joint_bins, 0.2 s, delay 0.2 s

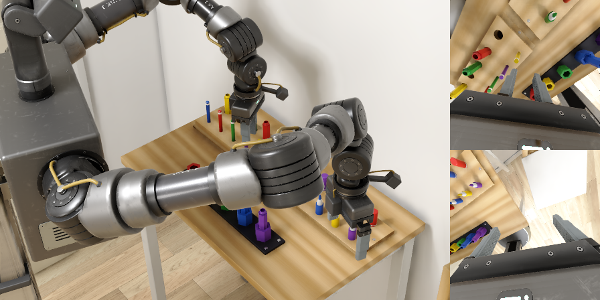R joints 118 34 -125 93 -70 22 146, 563 -320 213, 0 0 -100, 0 -100 0, 110. L joints 105 17 -117 96 -66 12 125, 541 152 134, 0 0 -100, -68 -73 0, 34. Torso joints 716. Base. Camera 7 -1245 1316, 24 73 -64, 93 -35 -5

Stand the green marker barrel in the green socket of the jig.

128 128 128 128 128 128 128 255 129 138 117 110 131 136 101 78 128 128 128 128
